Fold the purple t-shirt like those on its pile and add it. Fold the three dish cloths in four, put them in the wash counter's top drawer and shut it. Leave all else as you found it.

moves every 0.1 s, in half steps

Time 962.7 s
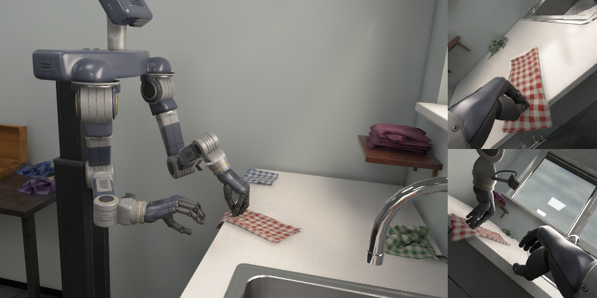C515 R485619500577564508563423506037t515521624i521573625m504573625r487573622l472576609e402607562 L514628542501600500406500534000t513452622i521453625m505448626r487453621l472451609e463613616

L492506488498490501500
L495504494
L496504495501498502500
hold
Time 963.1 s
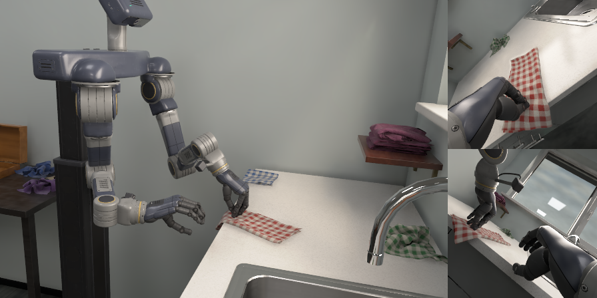C515 R485619500577564508563423506037t515521624i521573625m504573625r487573622l472576609e402607562 L514628541500600500405500531000t513452622i521453625m505448626r487453621l472451609e464613615

hold
hold
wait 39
R496508502
R492520502501500502500
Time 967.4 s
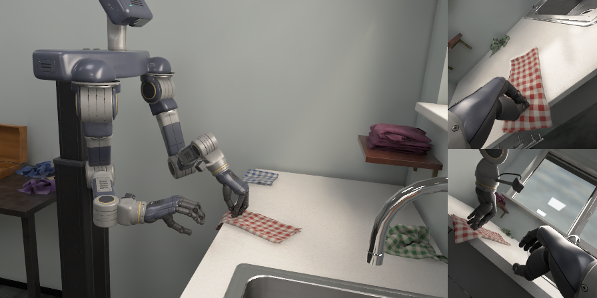C515 R485620501577564508563423506037t515521624i521573625m504573625r487573622l472576609e402607562 L514628541500600500405500531000t513452622i521453625m505448626r487453621l472451609e464613615

R490526503
R490528503
R492528502
R492522502
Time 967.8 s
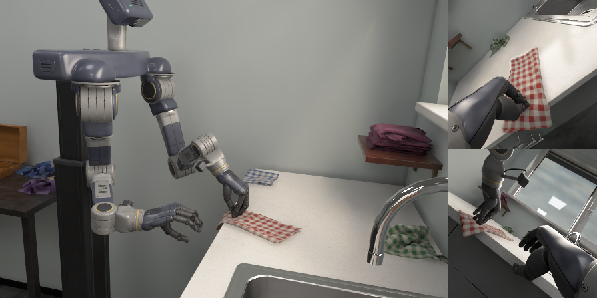C515 R483626501576564508564423506037t515521624i521573625m504573625r487573622l472576609e402607562 L514628541500600500405500531000t513452622i521453625m505448626r487453621l472451609e464613615

R494512501498500501500
hold
hold
hold
L496506500500498500500
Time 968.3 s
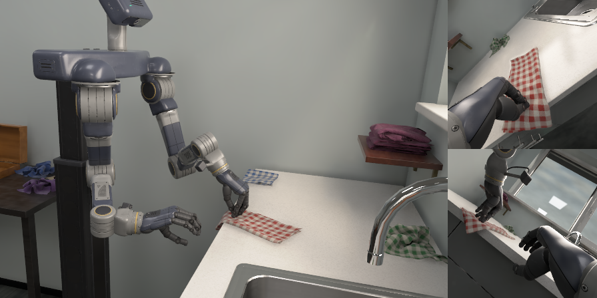C515 R482628501576565507564424506037t515521624i521573625m504573625r487573622l472576609e402607563 L514628541500600500405500531000t513452622i521453625m505448626r487453621l472451609e464613615

L494506496500496500500
L493506490501494502500
R500500500 L489506483499490503500
R500500500 L487506478498486501500
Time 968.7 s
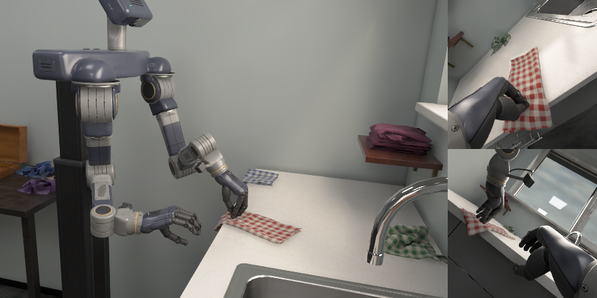C515 R482628501576565507564424506037t515521624i521573625m504573625r487573622l472576609e402607562 L513628539500600500403500526000t513452622i521453625m505448626r487453621l472451609e465612613

L487506473500484500500
L488506470501484502500
L488506470501484502500
L489504472498484501500
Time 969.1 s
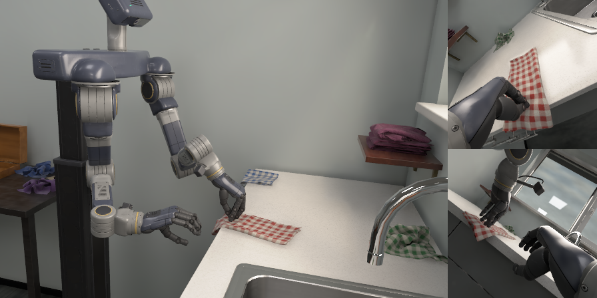C515 R483628501576565507564424506037t515521624i521573625m504573625r487573622l472576609e402607562 L511628533500600500401500514000t513452622i521453625m505448626r487453621l472451609e467609606

L489504472498484501500
L489504474500484500500
L492504479500488500500
L493504486500492500500
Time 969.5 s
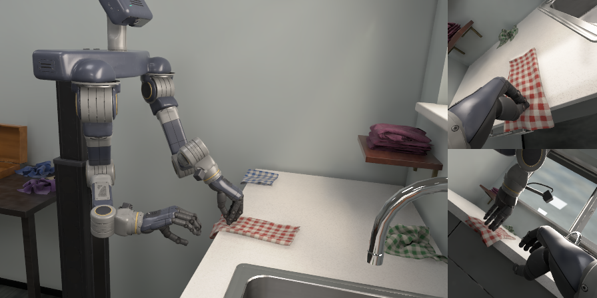C515 R482628501576565507564424506037t515521624i521573625m504573625r487573622l472576609e402607562 L509628527500600500400500503000t513452622i521453625m505448626r487453621l472451609e469606600

L495504494
hold
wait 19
L498506501
L501506497
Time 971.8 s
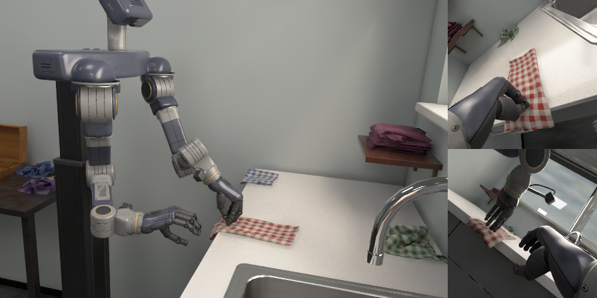C515 R482628501576565507564424506037t515521624i521573625m504573625r487573622l472576609e402607562 L509628526501600500400501502000t513452622i521453625m505448626r487453621l472451609e469606599

L504506494499498503500
L505506493499496503500
L507506492
L505506493500498500500
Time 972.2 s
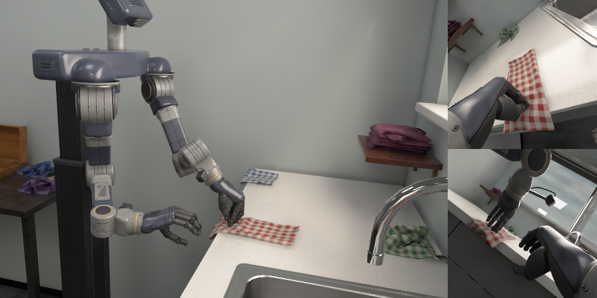C515 R482628501576565507564424506037t515521624i521573625m504573625r487573622l472576609e402607562 L511628525500600500400500500000t513452622i521453625m505449626r487453621l472451609e470605597

L505506496500498500500
L503506496
hold
hold
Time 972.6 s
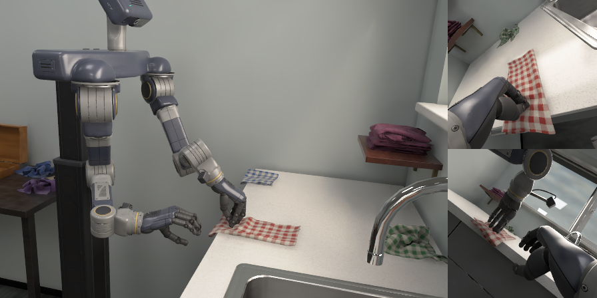C515 R482628501576565507564424506037t515521624i521573625m504573625r487573622l472576609e402607562 L512628524500600500400500499000t513452622i521453625m505449626r487453621l472451609e470604596

hold
L499504503t507470482
L499502503t506480489i498512494m499508495r500496500l500497500
L499500503500498500500t504499499i499498499m499497499r500492500l501494500
L499498503t502514502i500488501m499491500r500488500l499488501
Lt502516503m500490500r500492500l500492500
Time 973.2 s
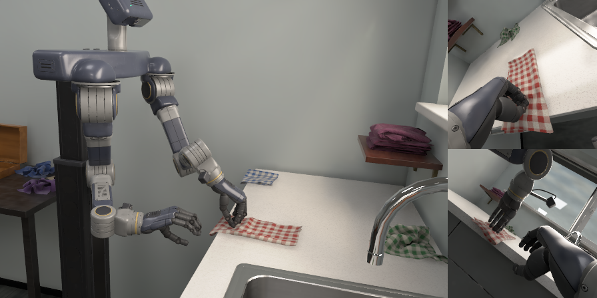C515 R483628501576565507564424506037t515521624i521573625m504573625r487573622l472576609e402607562 L512628524500600500400500499000t513457622i522446625m504443625r487443621l472442610e470604596

L499496503i500491500m500492500r500493500l500494500
Li499495500m500497500l501496499
Ll500497500
L498498501m500501500
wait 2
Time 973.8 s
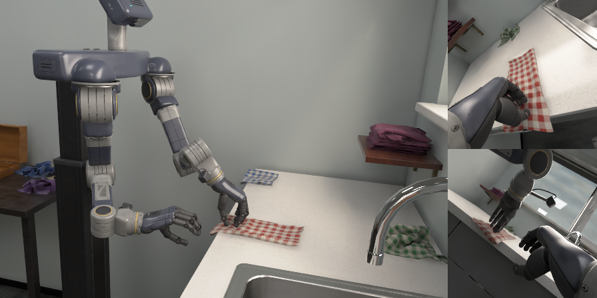C515 R483628501576565507564424506037t515521624i521573625m504573625r487573622l472576609e402607563 L512627524500600500400500499014t515467624i521439625m504438625r487439621l472437609e470604596

L499492503
L500484504500502500500
L502478504500504500500
L502476504500504500500
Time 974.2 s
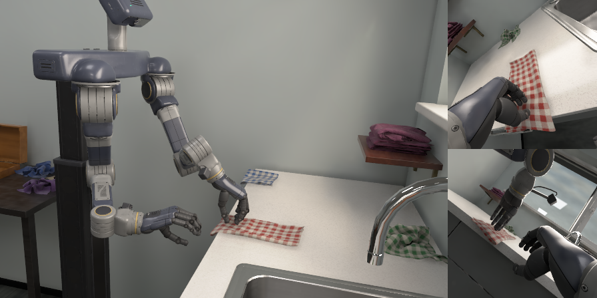C515 R483628501576565507564424506037t515521624i521573625m504573625r487573622l472576609e402607563 L512625524500600500400500500014t515467624i521439625m504439625r487439621l472437609e471603596

L499478503
L499482503500502500500
hold
L499496503
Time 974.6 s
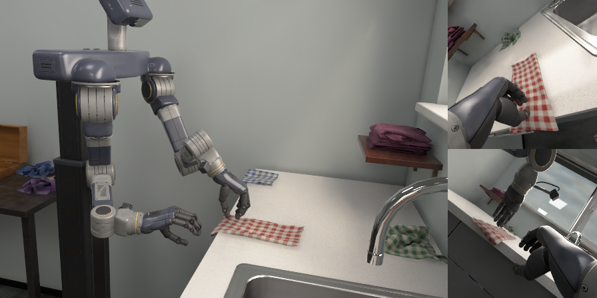C515 R483628501576565507564424506037t515521624i521573625m504573625r487573622l472576609e402607562 L512621524500600500400500502014t515467624i521439625m504439625r487439621l472437609e472602595

hold
hold
L501494506500502500500t500505500i500496500m500496500r500495500l500495500
R500500504 L504488513500504500500t500513500i500487500m500487500r500487500l500489500
R499500507e507498505 L510480524498508501500t500520500i500480500m500482500r500480500l499483501
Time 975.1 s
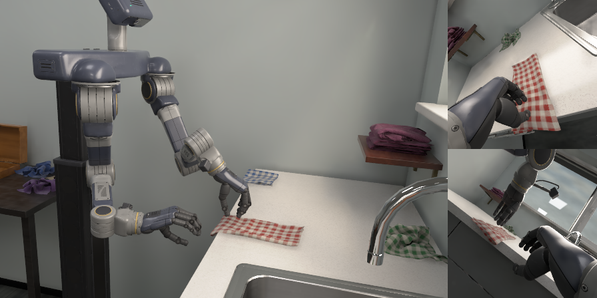C515 R483628501576565507564424506037t515521624i521573625m504573625r487573622l472576609e402607563 L513620526500600500400500503024t515473624i521434625m504434625r487433621l472431610e472603596

R501500511e512496510 L516474537500510500500t500520500i500480500m500480500r500483501l500483500
R503500516 L520468546500512500500i500487500r500487500l501489500
R503500521 L522466549500514500500t500507500
R502502523 L526468552499516498500l501496499
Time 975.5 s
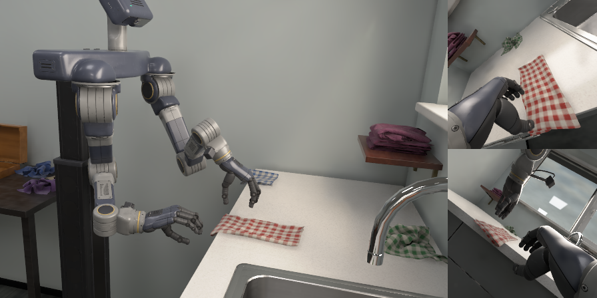C515 R483628504576565508564424506037t515521624i521573625m504573625r487573622l472576609e402605565 L517613534499600500401499512063t515492624i521414625m504414625r487414622l472414610e474604602

R503502525e508486521 L527472551499516498500l500497499
R505502529e519484524 L527480551500514500500
R506502530e511484523 L530488552500514500500
R507504532e502482523 L530494552500520500500
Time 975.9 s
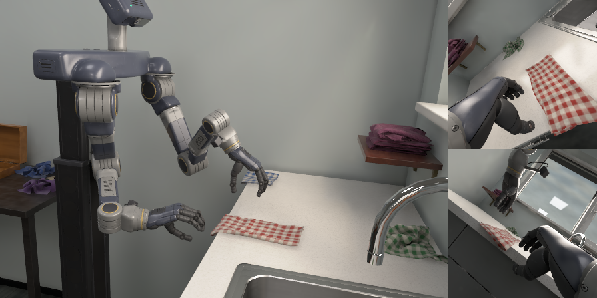C515 R485629510576565507564424506037t515521624i521573625m504573625r487573622l472576609e404602570 L524609546500600499403500524065t515493625i521414625m504414625r487413622l472411609e474606609

R509504536e506480526 L529496550500526500500
R509504540e508476530 L532498551500528500500
R510504544e511472532 L534500552500528500500
R513504549e509468531 L536498551499530498500
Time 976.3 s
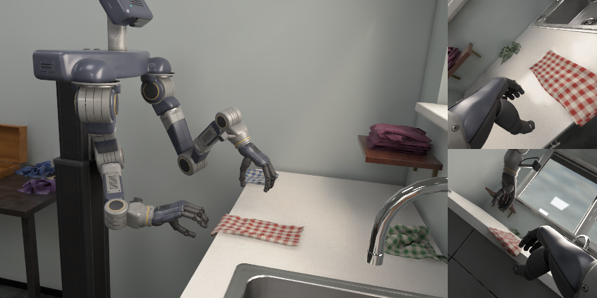C515 R487630518576565507564424506037t515521624i521573625m504573625r487573622l472576609e406596577 L531609557500600500410500543065t515493625i521414625m504414625r487413622l472411609e474608617

R515506553e501468529 L535500549499530498500
R512506552e497470526 L534500546500526500500
R509506545e508470525 L528498540500522500500
R507504532e513478518 L520498528502516499500
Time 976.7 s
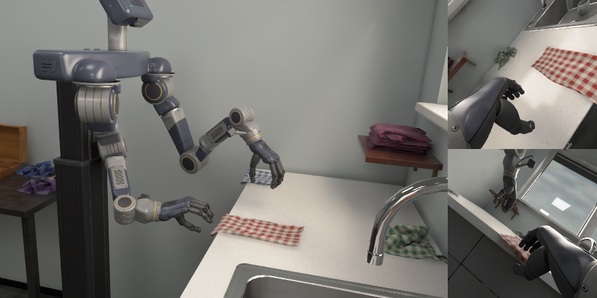C515 R490631529576565507564424507037t515521624i521573625m504573625r487573622l472576609e407589584 L539609567500600499420500560065t515493625i521414625m504414625r487413622l472411609e475608622

R505502520 L512498514502510499500
L504500505
hold
L497498499
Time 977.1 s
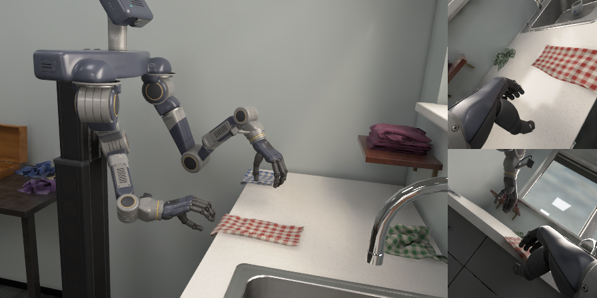C515 R491632532576565507564424506037t515521624i521573625m504573625r487573622l472576609e407587585 L541609569500600500423500564065t515493625i521414625m504414625r487413622l472411609e476608623

hold
R500500500
R506500499
R514500497
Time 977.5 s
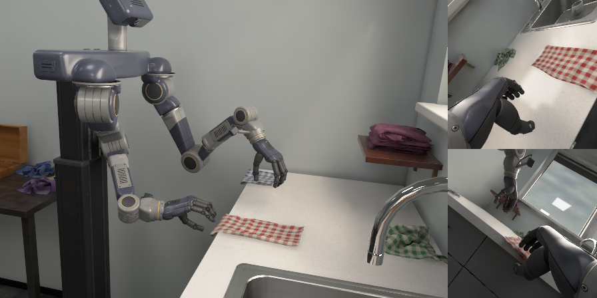C515 R492632532576565507564424506037t515521624i521573625m504573625r487573622l472576609e407588585 L541609569500600500423500564065t515493625i521414625m504414625r487413622l472411609e476608623

R520500495
R526500494
R529500495502500499500
R527500496
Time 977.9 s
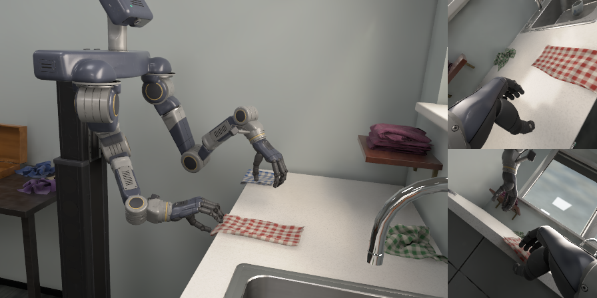C515 R499632531576564508564424506037t515521624i521573625m504573625r487573622l472576609e409590583 L541609569500600500423500564065t515493625i521414625m504414625r487413622l472411609e476608623

R522500496
R516500497499500498500
R508500498
hold
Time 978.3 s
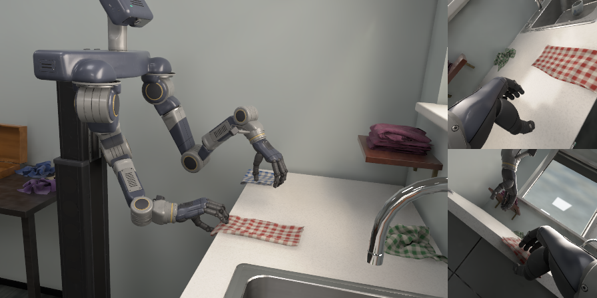C515 R502632530576564508564423506037t515521624i521573625m504573625r487573622l472576609e410592581 L541609569500600500423500564065t515493625i521414625m504414625r487413622l472411609e476608623

hold
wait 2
Re485506492
hold
hold
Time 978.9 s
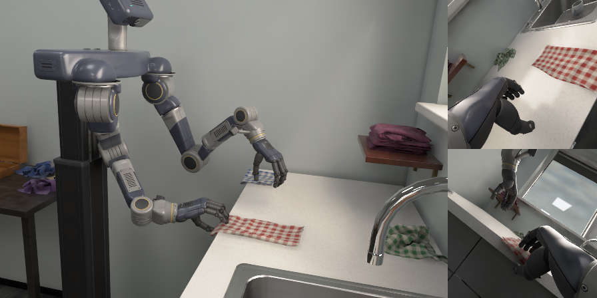C515 R502632530576564508564423506037t515521624i521573625m504573625r487573622l472576609e408593580 L541609569500600500423500564065t515493625i521414625m504414625r487413622l472411609e476608623

hold
hold
Rt500505500i500496500m500495500r500495500l500495500
hold
R497498499t500505500i500496500m500495500r500494500l500495500
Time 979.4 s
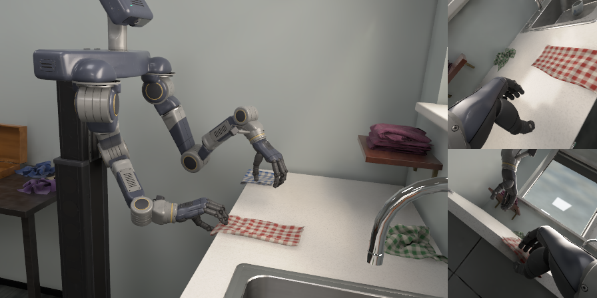C515 R502632530576564508564423506029t515525624i521570625m504569625r487569622l472571609e408593580 L541609569500600500423500564065t515493625i521414625m504414625r487413622l472411609e476608623

Rt500504500i500496500m500495500r500494500l500495500
Rt500504500i500496500m500495500r500494500l500495500
Rt500504500i500496500m500495500r500494500l501494500
Rt500504500i500495500m500495500r500494500l501494500
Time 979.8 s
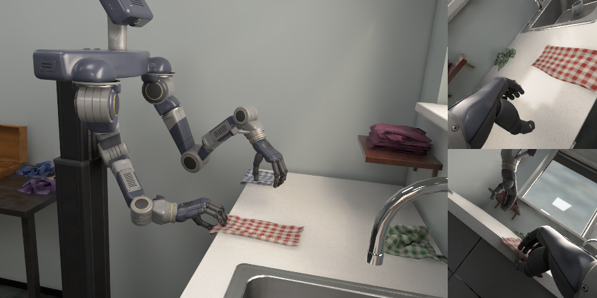C515 R502632530576564508564423506020t515530624i521565625m504564626r487562622l472565609e408593580 L541609569500600500423500564065t515493625i521414625m504414625r487413622l472411609e476608623

Rt500504500i500495500m500494500r500494500l500495500
Rt500504500i500495500m500493499r500494500l500495500
Rt500504500i500494500m500493499r501493499l500495500
Rt500505500i500494500m500498499r501493499l500495500
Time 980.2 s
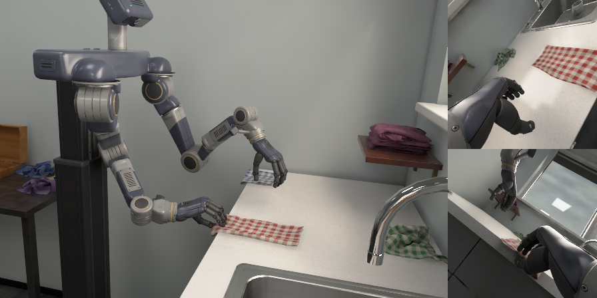C515 R502631530577563508563423507012t515534624i521561626m504560627r487556622l472558609e408593580 L541609569500600500423500564065t515493625i521414625m504414625r487413622l472411609e476608623

Rt500505500i500493499r501493499l500495500
Rt500505500i500491499r500498499l500494500
Rt500505500i500491499l500494500
Rt500505500i500495499l500495500
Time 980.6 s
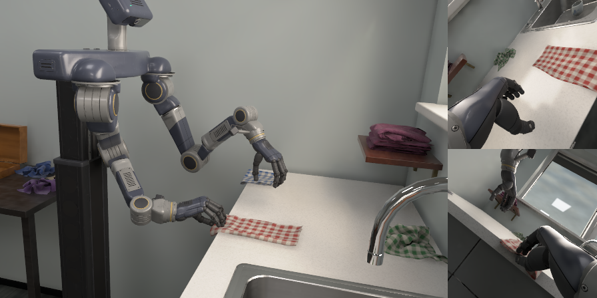C515 R502631530577563508563423507005t515538625i521556627m504560626r487555622l472551610e408593580 L540609569500600500423500564065t515493625i521414625m504414625r487413622l472411609e476608623

Rt500507500i500498499
Rt500508499
hold
Rt500514495i499490497m500496499r501497499l501503500
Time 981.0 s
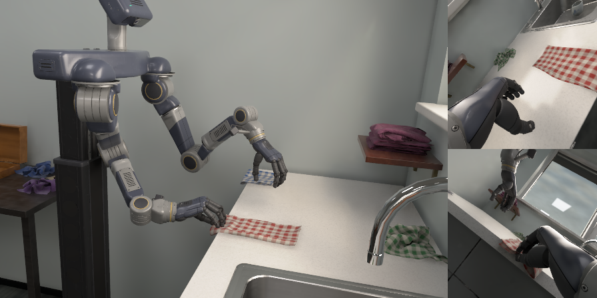C515 R501631531577563508563423507003t516541626i522557627m504561626r487556622l472549609e408593580 L541609569500600500423500564065t515493625i521414625m504414625r487413622l472411609e476608623

Rt502528487i498482493m501492497r501495498
Rt504539476i498474488m501488494r501493497
Rt505539476i498474488
hold
hold
